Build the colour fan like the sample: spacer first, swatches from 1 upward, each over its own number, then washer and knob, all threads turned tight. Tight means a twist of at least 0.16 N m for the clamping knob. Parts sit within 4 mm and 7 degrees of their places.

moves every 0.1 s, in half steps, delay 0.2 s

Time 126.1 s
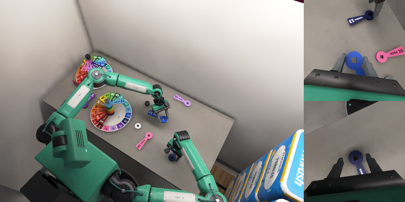C557 R531834358482596481428500570064e568763280 L515818418526584452412501453048e409743453

L438470516500436500500e430404496
L445472512500434500500e453386474
L449472512500434500500e475370447
L449474512500432500500
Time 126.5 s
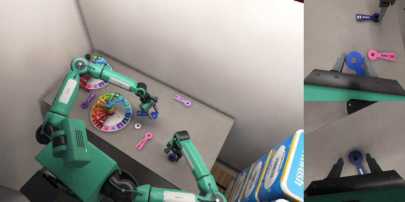C557 R531834358482596481428500570064e568763280 L501812421543584467440500420048e394723452

L452478512500436500500
L462482508500452500500
L474488507499466502500e522442439
L478492509499474502500e506472470
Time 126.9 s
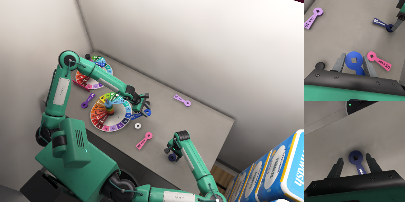C557 R531834358482596481428500570064e568763281 L491807424554584490482500402048e396695433

R496498503500498500500 L478492509500476500500e496484487
L478490504500476500500e490490493
L478486504500470500500e490490493
L473486504500464500500e475502514
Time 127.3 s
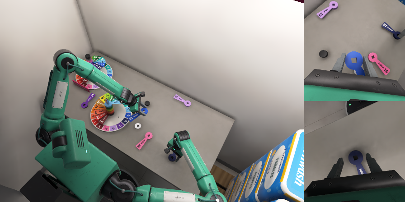C557 R531834358482596481428500569064e568763281 L487806426554584499499500400048e396690428

L470486507501460498500e459520538
L462486512501454498500e453532550
L454482515500444500500e452538552
R498498499 L448476514500434500500e457542550
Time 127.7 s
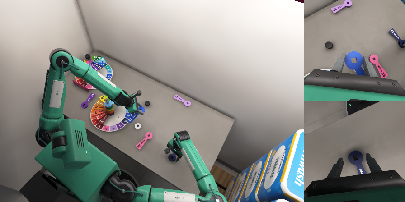C557 R531834358482596481428500569064e568763281 L482803427552584512523500403048e390690430

L444476514500430500500e468544546
L444476514500428500500e486524524
L441476515500428500500e503496495
L442478513500430500500e512476477
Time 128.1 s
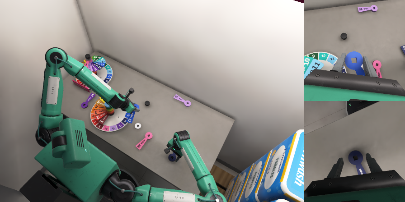C557 R531834358482596481428500569064e568763281 L471799430540584536567500426048e380699441

L442478513500428500500e516472472
L441478515502428501500e517474475
L441478515501428503500e513478478
L441478515499428502500e508482479
